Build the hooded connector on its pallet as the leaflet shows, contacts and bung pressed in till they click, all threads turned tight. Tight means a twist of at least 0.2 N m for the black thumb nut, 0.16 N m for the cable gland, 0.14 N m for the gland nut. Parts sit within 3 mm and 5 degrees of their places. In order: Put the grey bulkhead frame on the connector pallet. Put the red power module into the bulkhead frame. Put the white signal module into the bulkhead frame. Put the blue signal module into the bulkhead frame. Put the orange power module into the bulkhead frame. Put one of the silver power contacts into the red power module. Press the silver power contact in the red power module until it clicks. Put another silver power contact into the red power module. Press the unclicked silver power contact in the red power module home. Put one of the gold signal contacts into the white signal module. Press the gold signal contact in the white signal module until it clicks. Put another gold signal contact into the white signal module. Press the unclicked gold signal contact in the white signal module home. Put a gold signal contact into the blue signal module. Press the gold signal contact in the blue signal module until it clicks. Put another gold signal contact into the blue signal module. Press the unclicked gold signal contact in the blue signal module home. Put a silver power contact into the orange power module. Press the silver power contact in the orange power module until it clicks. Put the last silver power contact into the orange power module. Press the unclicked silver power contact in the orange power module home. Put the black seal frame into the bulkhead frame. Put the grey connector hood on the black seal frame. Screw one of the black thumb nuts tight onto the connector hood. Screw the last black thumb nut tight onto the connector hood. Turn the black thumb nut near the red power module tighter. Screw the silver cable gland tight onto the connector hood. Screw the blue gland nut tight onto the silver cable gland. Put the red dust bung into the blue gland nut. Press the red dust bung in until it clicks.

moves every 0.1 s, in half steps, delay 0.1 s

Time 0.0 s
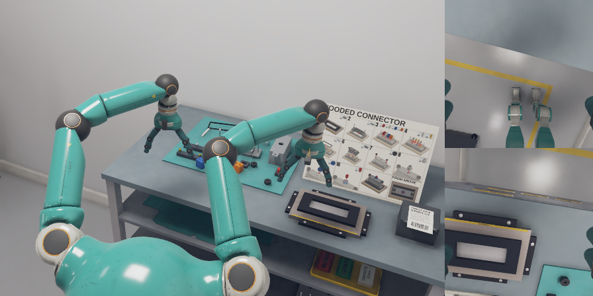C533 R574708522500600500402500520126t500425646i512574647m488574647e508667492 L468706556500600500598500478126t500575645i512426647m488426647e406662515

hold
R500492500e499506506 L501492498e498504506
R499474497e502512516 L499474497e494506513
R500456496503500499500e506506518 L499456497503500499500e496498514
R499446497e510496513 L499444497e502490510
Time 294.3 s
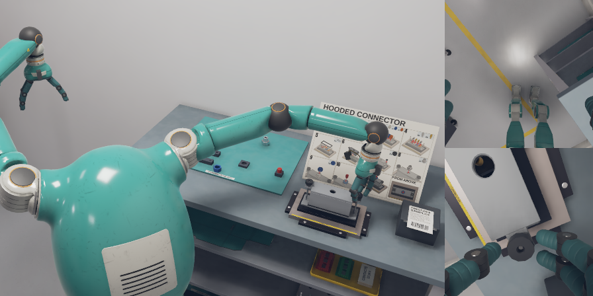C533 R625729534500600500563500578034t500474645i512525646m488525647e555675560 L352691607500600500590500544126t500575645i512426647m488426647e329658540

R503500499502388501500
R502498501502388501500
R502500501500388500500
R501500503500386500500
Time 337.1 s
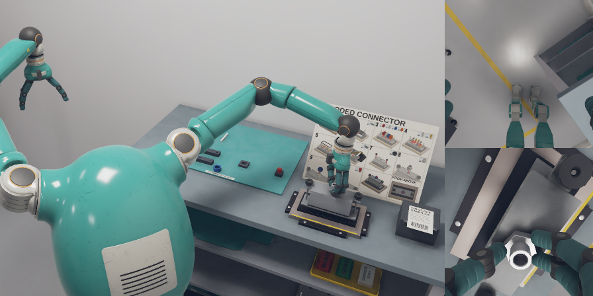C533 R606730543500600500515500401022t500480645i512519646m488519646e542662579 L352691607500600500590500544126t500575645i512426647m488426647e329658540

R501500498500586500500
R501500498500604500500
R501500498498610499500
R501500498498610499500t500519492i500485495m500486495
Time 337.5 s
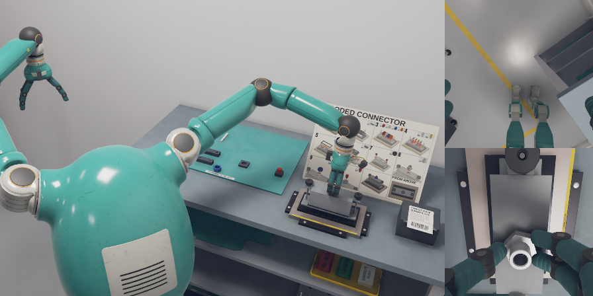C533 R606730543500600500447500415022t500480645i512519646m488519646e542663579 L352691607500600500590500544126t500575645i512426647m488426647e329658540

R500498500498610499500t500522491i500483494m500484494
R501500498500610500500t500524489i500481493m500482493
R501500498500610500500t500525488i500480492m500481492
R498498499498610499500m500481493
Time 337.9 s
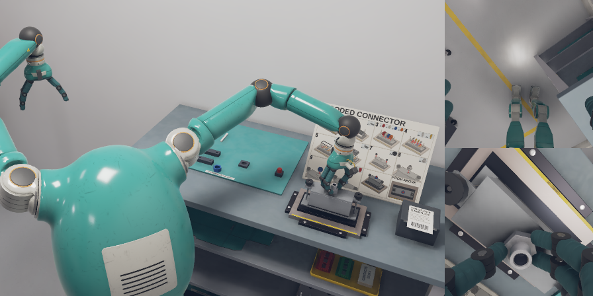C533 R606730543500600500404500471022t500480645i512519646m488519646e542664580 L352691607500600500590500544126t500575645i512426647m488426647e329658540

R498498499497608501500
R498498499500610500500
R498498499500612500500
R498498499498608499500
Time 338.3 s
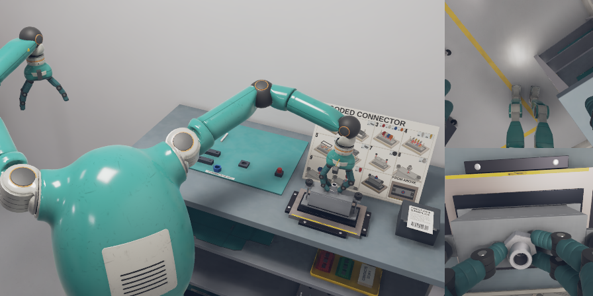C533 R606730543500600500413500549022t500480645i512519646m488518646e542665580 L352691607500600500590500544126t500575645i512426647m488426647e329658540

R500498500497608501500
R500498500498610499500
R499498502498610499500
R499498502498610499500
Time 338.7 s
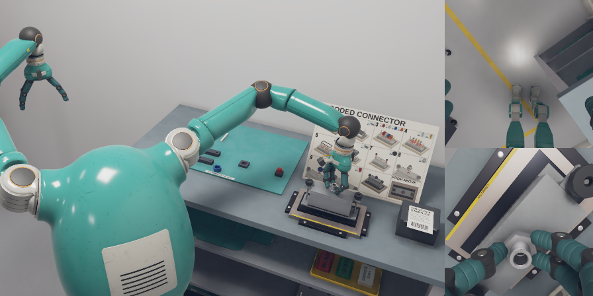C533 R606730543500600500485500599022t500480645i512519646m488518646e542666580 L352691607500600500590500544126t500575645i512426647m488426647e329658540

R499498502500610500500
R500498500500610500500
R500498500498608499500
R499498502498608499500
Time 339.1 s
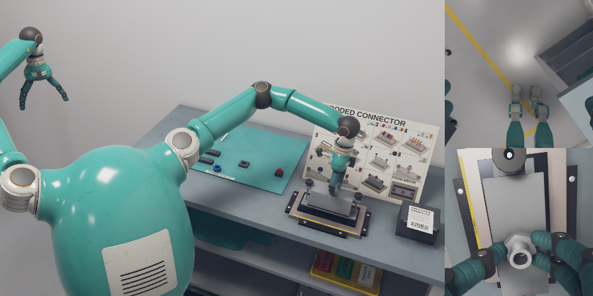C533 R606730543500600500554500584022t500480645i512519646m488518646e542666580 L352691607500600500590500544126t500575645i512426647m488426647e329658540

R499498502498610499500
R500498500500612500500
R502498501500610500500t500519492i500484494m500486495
R502498501497608501500t500507498i500495499m500495499
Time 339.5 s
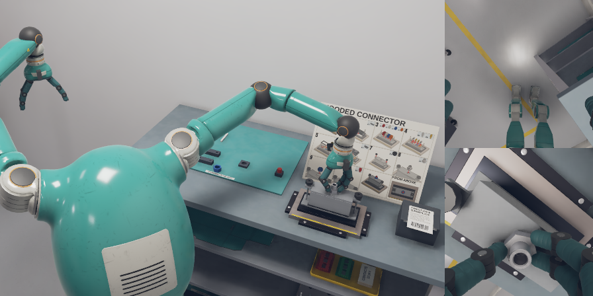C533 R605730543500600500598500519022t500480645i512519646m488518646e542667581 L352691607500600500590500544126t500575645i512426647m488426647e329658540

R502498501497602501500t500499500i500501500m500501500
R500498500500566500500t500498500i500502500m500502500
R500500500t500498500i500504500m500503500
R500500500500504500500t500497500i500505500m500504500
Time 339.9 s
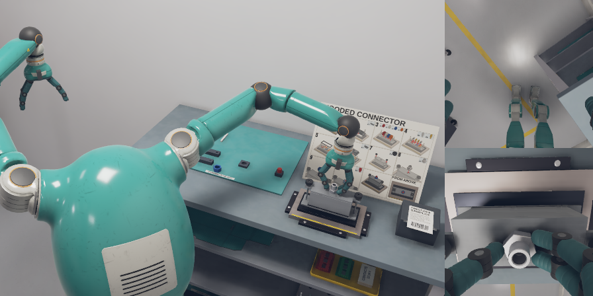C533 R606730543500600500592500461027t500477645i512521646m488520646e542667581 L352691607500600500590500544126t500575645i512426647m488426647e329658540

Rt500494500i500507500m500507500
Rt500494500
Rt500496500m500505500
R500500500500492500500t500499500
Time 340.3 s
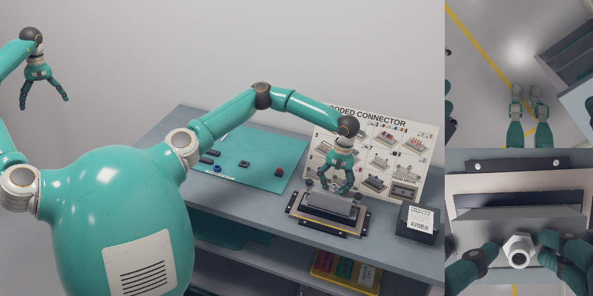C533 R606730543500600500592500461039t500471645i512527646m488527646e542667581 L352691607500600500590500544126t500575645i512426647m488426647e329658540

R500500500500458500500
R500500500502418501500
R500500500502400501500
R501500498500398500500e500490496
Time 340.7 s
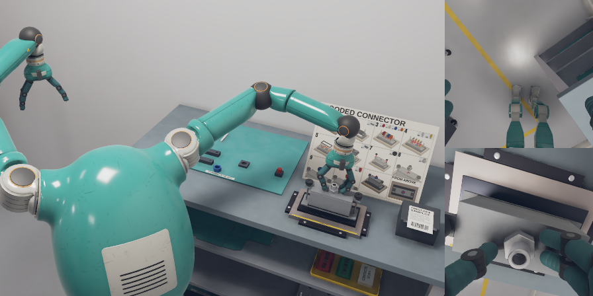C533 R606730543500600500599500510041t500471645i512528646m488528646e542667581 L352691607500600500590500544126t500575645i512426647m488426647e329658540

R501500498500396500500
R500500500502396501500
R501500498502396501500
R500500500502396501500
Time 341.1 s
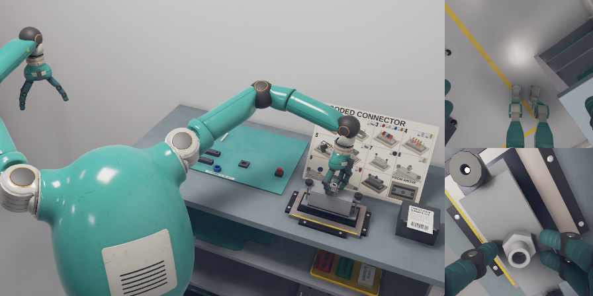C533 R606730543500600500572500570041t500471645i512528646m488528646e542666580 L352691607500600500590500544126t500575645i512426647m488426647e329658540

R500500500500396500500
R500500500501396498500
R501500498502396501500
R501500498502396501500
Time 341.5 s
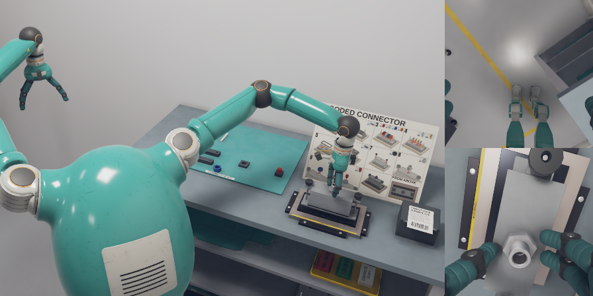C533 R606730543500600500502500600041t500471645i512528646m488528646e542665580 L352691607500600500590500544126t500575645i512426647m488426647e329658540

R502502501502396501500
R501500503500396500500
R500500500500396500500
R500500500502396501500
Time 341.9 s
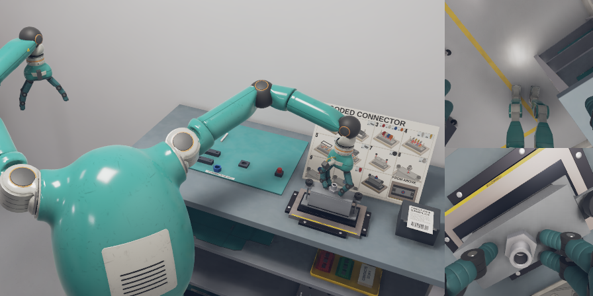C533 R606730543500600500432500573041t500471645i512528646m488528646e542665580 L352691607500600500590500544126t500575645i512426647m488426647e329658540

R500500500502398501500
R501500503503396499500
R499500502503396499500
R499500502500396500500t500504500i500496500m500496500
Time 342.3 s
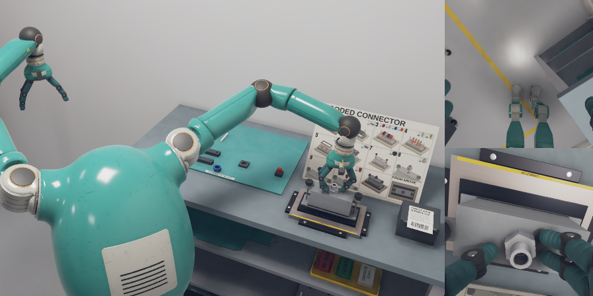C533 R606730543500600501400500496041t500471645i512528646m488528646e542664579 L352691607500600500590500544126t500575645i512426647m488426647e329658540

R500500500500396500500t500505500m500495500
R500500500500404500500t500505500i500496500
R500500500500440500500t500505500i500496500m500495500
R500500500500476500500t500505500i500496500m500495500
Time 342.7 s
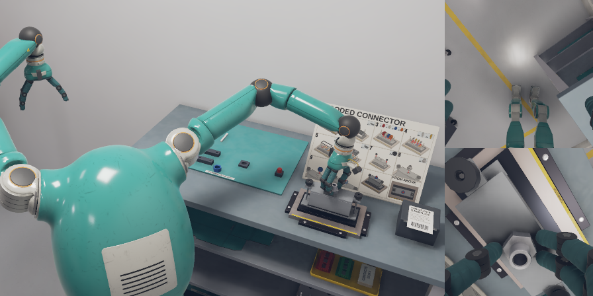C533 R606730543500600500421500439032t500476645i512524646m488524646e542664579 L352691607500600500590500544126t500575645i512426647m488426647e329658540

R500500500t500505500i500496500m500495500
Rt500499500i500496500m500495500
Rt500499500i500496500m500501500
R500500500500504500500t500507498i500497499m500496499
R502500501500512500500t500518494i500491497m500489496
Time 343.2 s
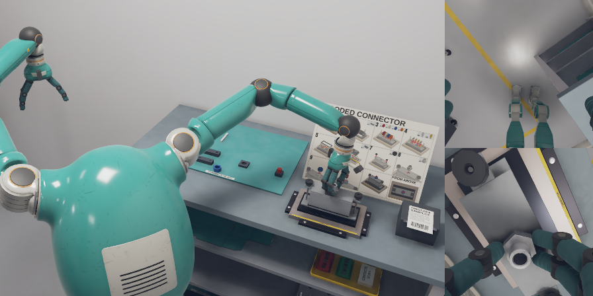C533 R606730543500600500424500435027t500477646i512520647m488520647e542663579 L352691607500600500590500544126t500575645i512426647m488426647e329658540

R502500501500542500500t500525489i500485494m500482493
R501500498500576500500t500519492i500487495m500486495
R499500497500594500500i500485495m500486495
R499500497498598499500
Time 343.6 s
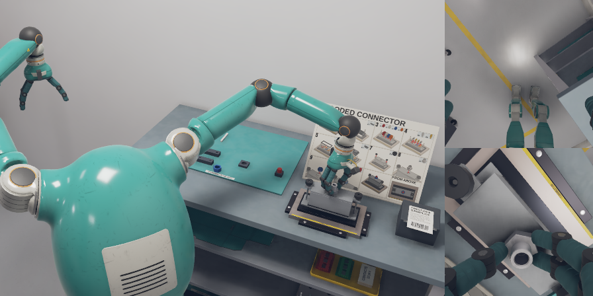C533 R606730543500600500405500469022t500481645i512520646m488519646e542664579 L352691607500600500590500544126t500575645i512426647m488426647e329658540

R499500497498598499500
R499498497498598499500t500521491i500484494m500484494
R499500497500598500500t500523489i500481493m500482493
R498500499500598500500t500524489m500481493
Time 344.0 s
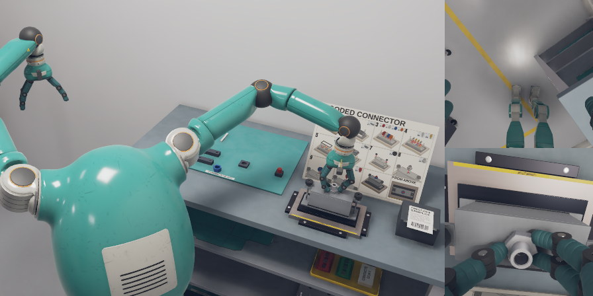C533 R606730543500600500408500540022t500481645i512520646m488519646e542665580 L352691607500600500590500544126t500575645i512426647m488426647e329658540

R498498499500598500500t500525488i500479492m500480493
R498498499498598499500
R498500499498598499500
R498500499498592499500
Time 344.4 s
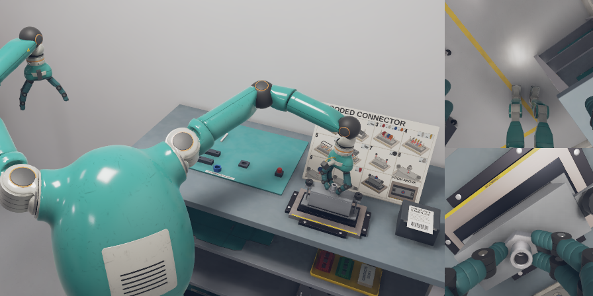C533 R606730543500600500450500587021t500481645i512520646m488518646e542665580 L352691607500600500590500544126t500575645i512426647m488426647e329658540

R500498500500574500500
R500498500500554500500
R500498500500546500500
R500498500500542500500
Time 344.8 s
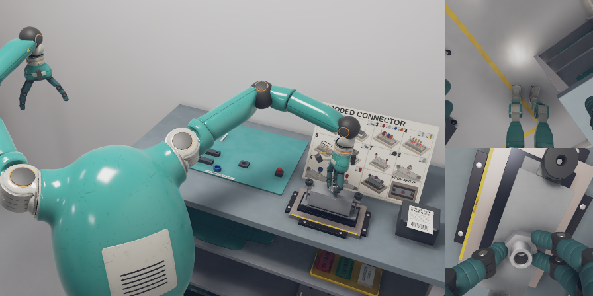C533 R606730542500600500504500600021t500481645i512520646m488518646e542666580 L352691607500600500590500544126t500575645i512426647m488426647e329658540

R500498500498542499500
R500498500497542501500
R500498500499542502500
R500498500500542500500
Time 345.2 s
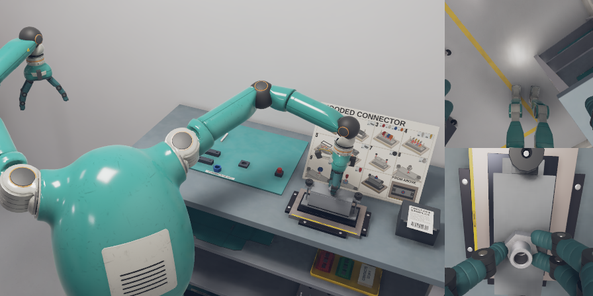C533 R606730542500600500538500592021t500481645i512519646m488518646e543666580 L352691607500600500590500544126t500575645i512426647m488426647e329658540

R499498502498542499500
R499498502498540499500
R500498500500532500500
R500500500500522500500
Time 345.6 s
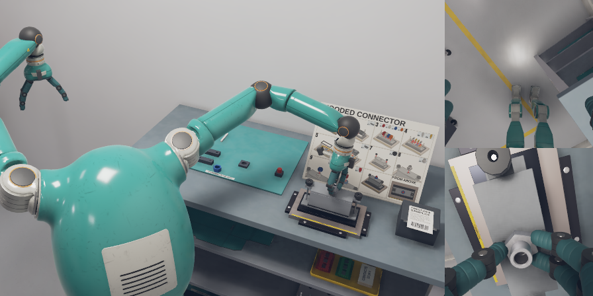C533 R606730543500600500563500577021t500481645i512519646m488518646e542666581 L352691607500600500590500544126t500575645i512426647m488426647e329658540

R500498500500516500500
R500500500500498500500
hold
hold
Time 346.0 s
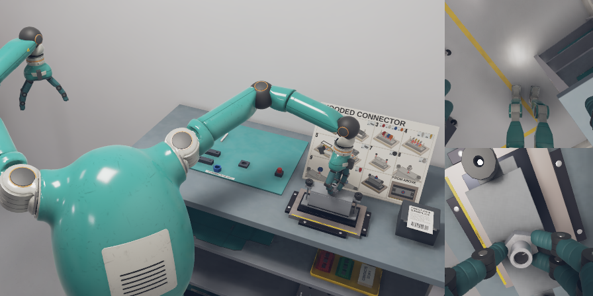C533 R606730542500600500566500575021t500481645i512519646m488518646e542666581 L352691607500600500590500544126t500575645i512426647m488426647e329658540

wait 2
Rt500520492i500484494m500486495
Rt500507498i500495499m500495499
Rt500499500i500501500m500501500
Rt500498500i500502500m500502500
Rt500497500i500503500m500503500
Rt500497500i500504500m500504500
Rt500490500i500510500m500512500
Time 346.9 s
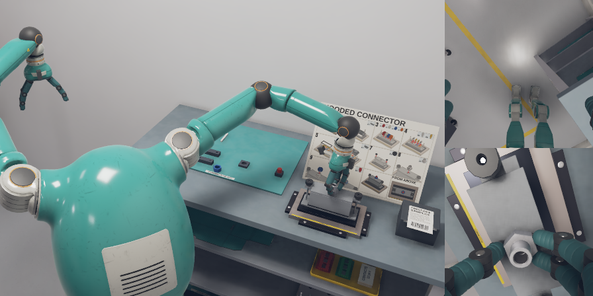C533 R606730542500600500567500575027t500477646i512522646m488521647e542666581 L352691607500600500590500544126t500575645i512426647m488426647e329658540

Ri500508500
Rm500507500
hold
hold
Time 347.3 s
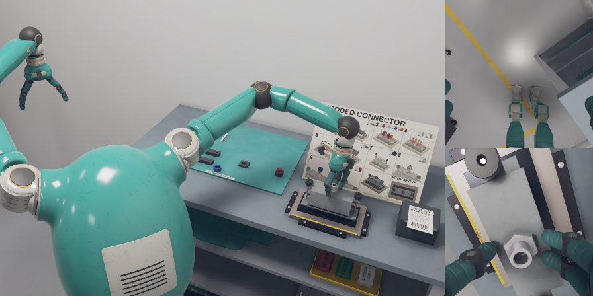C533 R606730542500600500567500575045t500468646i512530647m488531647e542666581 L352691607500600500590500544126t500575645i512426647m488426647e329658540

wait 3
R488490508500486500500
R471480516500470500500
R451470527500450500500
R437464536500434500500
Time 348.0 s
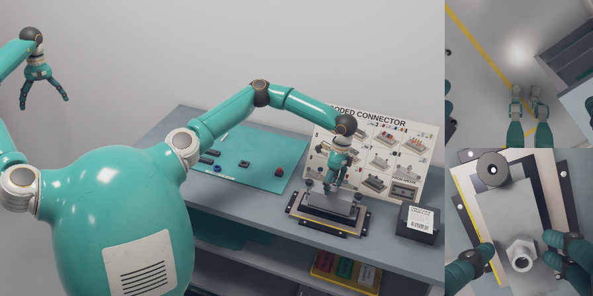C533 R602728545500600500555500584046t500468646i512531647m488531647e537664585 L352691607500600500590500544126t500575645i512426647m488426647e329658540

R424460546502422501500
R416460549502414501500
R415466551500410500500
R416472549499410502500
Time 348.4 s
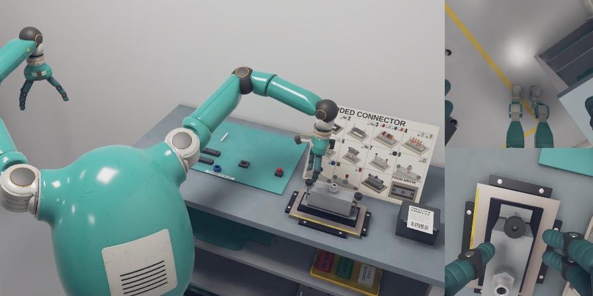C533 R587720553501600501507499600046t500468646i512531647m488531647e525658594 L352691607500600500590500544126t500575645i512426647m488426647e329658540

R413480550499410502500
R414486548499410502500
R416492549499410502500e400460509
R416494549501412503500
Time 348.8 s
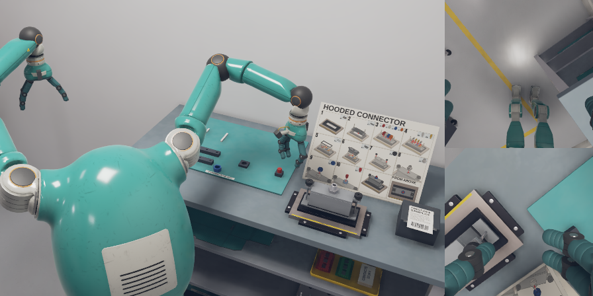C533 R569716564501600500443500582046t500468646i512531647m488531647e505651601 L352691607500600500590500544126t500575645i512426647m488426647e329658540

R413496550502410501500
R415500551502410501500
R416506549500412500500
R416512549500412500500
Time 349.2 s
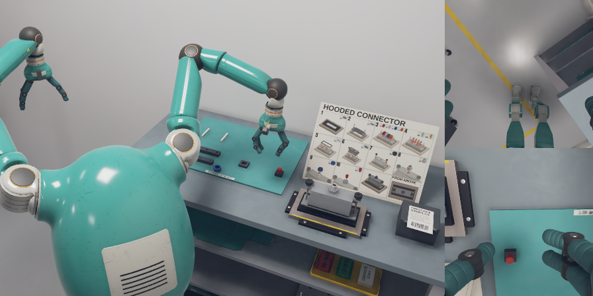C533 R550715575500600501404500529046t500468646i512531647m488531647e482643600 L352691607500600500590500544126t500575645i512426647m488426647e329658540

R413522550499410502500
R413532550499410502500e418478463
R415544551502410501500
R416554549502412501500
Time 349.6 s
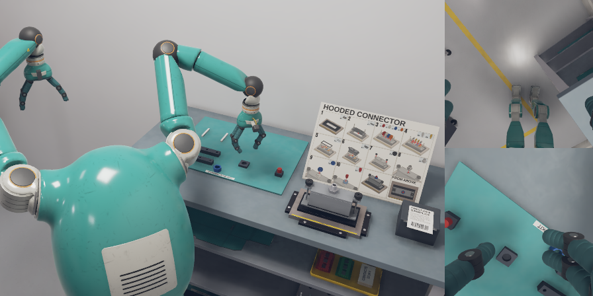C533 R530721587500600500410500456046t500468646i512531647m488531647e458637592 L352691607500600500590500544126t500575645i512426647m488426647e330658540

R422562545500420500500
R430564542502428501500
R442560534502440501500
R454552526502452501500
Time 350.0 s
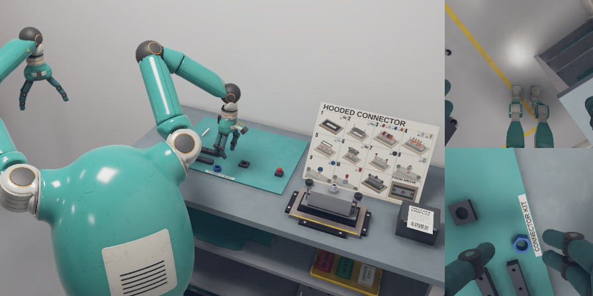C533 R514735596500600500449500414046t500468646i512531647m488531647e450638589 L352691607500600500590500544126t500575645i512426647m488426647e329658540

R468538519502466501500
R480524511502480501500
R491512505500490500500
hold
